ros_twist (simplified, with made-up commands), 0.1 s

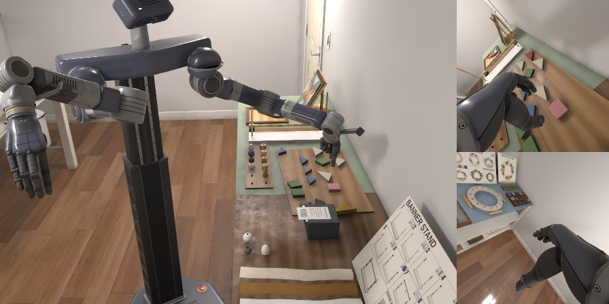R 544 -403 537, 3 0 -100, 100 -9 3, 96, tips 15 -12 123, 21 106 124, 4 106 125, -13 107 122, -28 104 102. L 275 666 152, 0 0 -100, 76 -65 0, 51, tips 15 -14 124, 24 -80 125, 6 -80 125, -10 -40 66, -21 -39 60. Base. Camera 1471 -421 1009, -79 40 -46, 47 88 -4

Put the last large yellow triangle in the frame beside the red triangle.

right_twist: {linear: {x: 0.005, y: -0.001, z: -0.002}, angular: {x: 0.00, y: 0.00, z: 0.00}}
right_gripper: {position: 0.096}
right_thumb: {thumb_x: 0.000, thumb_y: 0.000, thumb_z: 0.000}
right_index: {index_x: 0.000, index_y: 0.000, index_z: 0.000}
right_middle: {middle_x: 0.000, middle_y: 0.000, middle_z: 0.000}
right_ring: {ring_x: 0.000, ring_y: 0.000, ring_z: 0.000}
right_little: {little_x: 0.000, little_y: 0.000, little_z: 0.000}
left_twist: {linear: {x: 0.003, y: -0.001, z: 0.000}, angular: {x: 0.00, y: 0.00, z: 0.00}}
left_gripper: {position: 0.051}
left_thumb: {thumb_x: 0.000, thumb_y: 0.000, thumb_z: 0.000}
left_index: {index_x: 0.000, index_y: 0.000, index_z: 0.000}
left_middle: {middle_x: 0.000, middle_y: 0.000, middle_z: 0.000}
left_ring: {ring_x: 0.000, ring_y: 0.000, ring_z: 0.000}
left_little: {little_x: 0.000, little_y: 0.000, little_z: 0.000}
cmd_vel: {linear: {x: 0.240, y: -0.115}, angular: {z: 0.00}}
